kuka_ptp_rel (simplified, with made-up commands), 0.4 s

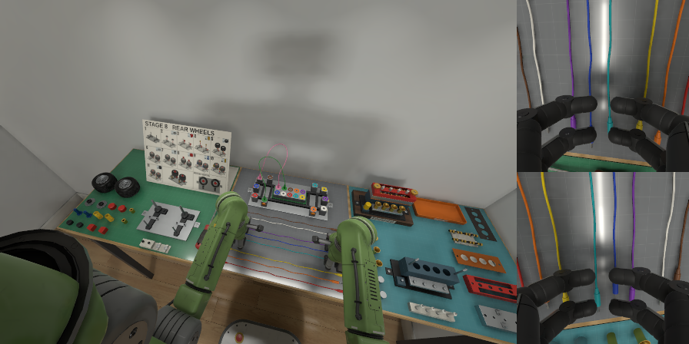R joints -2 -41 69 73 36 -113 41, 421 -187 892, 14 -1 -99, 99 -4 14, 12, tips 18 -14 131, 18 14 131, -18 14 130, -18 -14 130. L joints -8 -33 56 81 40 -119 46, 427 152 893, 14 -1 -99, -99 4 -14, 12, tips 18 14 130, 18 -14 131, -18 -14 131, -18 14 131. Torso joints 794. Base. Camera 109 16 1639, 65 14 -75, 21 -98 0

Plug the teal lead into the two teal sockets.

R: PTP_REL {A1 0.19, A2 0.88, A3 -3.68, A4 -0.44, A5 -1.96, A6 4.51, A7 -4.78}
R: GRIP(13.1)
L: PTP_REL {A1 -0.41, A2 0.70, A3 -3.22, A4 -1.04, A5 -3.58, A6 5.43, A7 0.79}
L: GRIP(12.4)
